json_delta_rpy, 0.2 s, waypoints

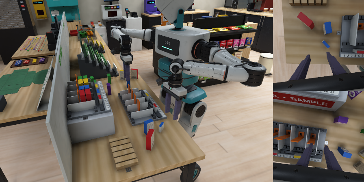R 358 -160 158, 0 0 -100, -24 -97 0, 42. L 356 303 127, 4 0 -100, -8 -100 0, 60. Base. Camera 912 887 706, -45 -75 -49, -85 53 -3

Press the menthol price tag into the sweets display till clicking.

{"right": {"position": {"x": -8.4, "y": -55.4, "z": 3.0}, "rotation": {"roll": 0.0, "pitch": 0.1, "yaw": 0.0}}, "left": {"position": {"x": 9.0, "y": -17.2, "z": -15.0}, "rotation": {"roll": 0.0, "pitch": 1.0, "yaw": -20.0}}, "base": {"forward": -0.2, "left": 0.0, "turn_left": 0.0}}
